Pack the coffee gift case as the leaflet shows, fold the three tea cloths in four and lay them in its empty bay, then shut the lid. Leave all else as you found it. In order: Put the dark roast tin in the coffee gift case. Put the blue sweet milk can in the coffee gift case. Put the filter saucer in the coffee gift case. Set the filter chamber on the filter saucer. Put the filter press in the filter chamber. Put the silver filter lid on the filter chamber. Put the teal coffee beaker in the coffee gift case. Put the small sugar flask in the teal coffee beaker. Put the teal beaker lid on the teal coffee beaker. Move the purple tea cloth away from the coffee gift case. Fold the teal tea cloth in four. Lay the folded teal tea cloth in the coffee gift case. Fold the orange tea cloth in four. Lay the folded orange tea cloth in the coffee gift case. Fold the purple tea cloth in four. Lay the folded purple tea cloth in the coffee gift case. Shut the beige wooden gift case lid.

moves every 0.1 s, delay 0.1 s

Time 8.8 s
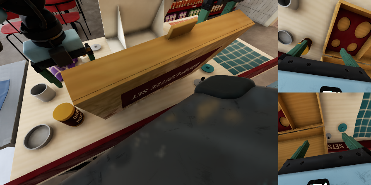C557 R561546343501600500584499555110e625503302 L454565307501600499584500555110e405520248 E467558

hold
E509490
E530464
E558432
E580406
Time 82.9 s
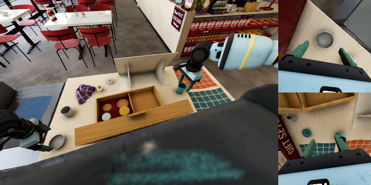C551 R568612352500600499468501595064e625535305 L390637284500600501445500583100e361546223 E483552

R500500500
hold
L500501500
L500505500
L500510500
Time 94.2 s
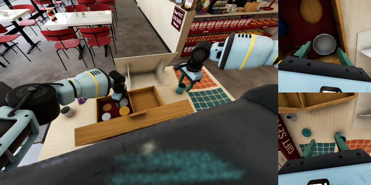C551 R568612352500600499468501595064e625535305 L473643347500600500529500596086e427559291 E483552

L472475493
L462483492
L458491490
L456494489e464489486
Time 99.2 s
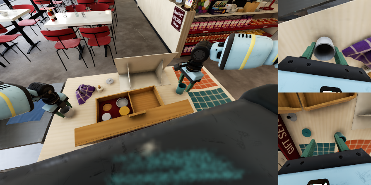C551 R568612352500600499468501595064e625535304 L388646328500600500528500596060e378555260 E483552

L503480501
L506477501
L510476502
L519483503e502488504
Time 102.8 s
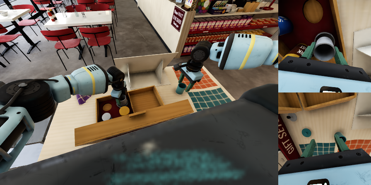C551 R568612352500600499468501595064e625535305 L473641347500600500528500596060e428558291 E483552

L500500500
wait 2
L500502500
L499504500
L499506500
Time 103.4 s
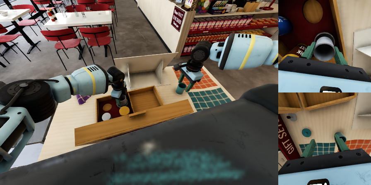C551 R568612352500600499468501595064e625535305 L473642347500600500528500596060e428559291 E483552

L499507501
L500508500
L500508500
L500506500
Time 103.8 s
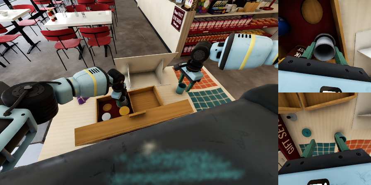C551 R568612352500600499468501595064e625535305 L473645347500600500528500596060e429561291 E483552

L500505500
hold
hold
hold
L500501500500500500513
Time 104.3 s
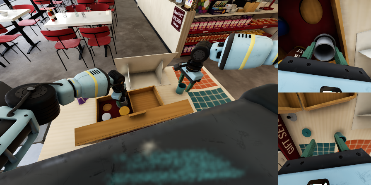C551 R568612352500600499468501595064e625535305 L473646347500600500528500596060e429562291 E483552

hold
hold
hold
hold
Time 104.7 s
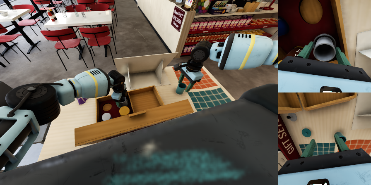C551 R568612352500600499468501595064e625535305 L473646347500600500528500596073e430562291 E483552

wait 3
L499494500
L499486500
L498477500
L496472499
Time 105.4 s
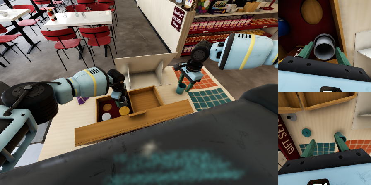C551 R568612352500600499468501595064e625535305 L472641347500600500528500596073e427558291 E483552

L484471498500502500500
L471474496499504500500
L461480495499507500500e466481492
L457485493500510500500e465484489
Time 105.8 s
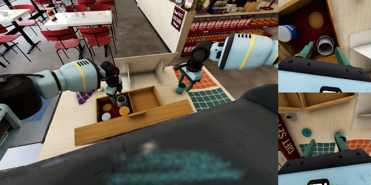C551 R568612352500600499468501595064e625535305 L464630346500600500532500595073e415550289 E483552

L455488493500511500500
L455488494500511500500
L455492493499510501500
L454493494499510501500
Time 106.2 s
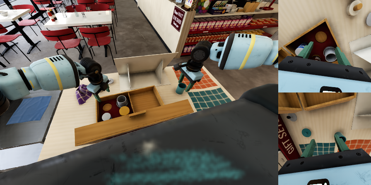C551 R568612352500600499468501595064e625535305 L444625343500600500547500588073e401546282 E483552

L454494494500511500500
L454494493500511500500
L454494493499511500500
L456494494499510501500
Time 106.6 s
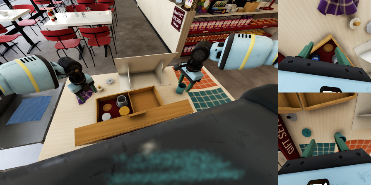C551 R568612352500600499468501595064e625535305 L421622340500600500563500578073e389545274 E483552

L461495495500509501500
L468496496500508500500
L475497497500506500500
L483498498500503500500
